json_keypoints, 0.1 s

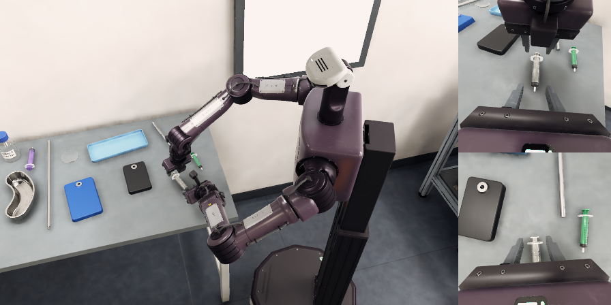R 630 -118 50, 27 -25 -93, -68 -73 0, 47. L 544 -35 41, 57 -52 -64, -68 -73 0, 46. Base. Camera 167 1044 1495, 13 -66 -74, -98 -19 -1
{"right": {"points": [598.0, -88.0, 161.4, 652.9, -93.2, 49.7, 607.4, -142.0, 49.6]}, "left": {"points": [475.8, 28.2, 117.0, 521.3, -58.9, 40.6, 566.1, -10.5, 40.6]}, "base": [0.0, 0.0, 0.000]}

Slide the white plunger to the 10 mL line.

{"right": {"points": [604.2, -93.8, 139.9, 658.1, -98.6, 27.7, 612.6, -147.4, 27.8]}, "left": {"points": [488.3, 14.8, 102.9, 533.3, -71.9, 25.9, 578.1, -23.6, 25.8]}}
